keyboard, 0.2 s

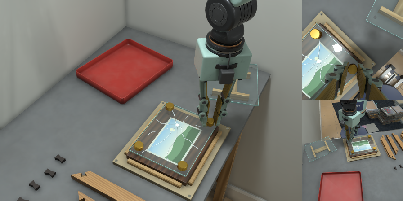R 186 729 732, 0 100 0, 99 0 12, 24. Camera 808, 2 68 74, 100 -2 0

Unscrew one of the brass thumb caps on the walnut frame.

> q2 z10
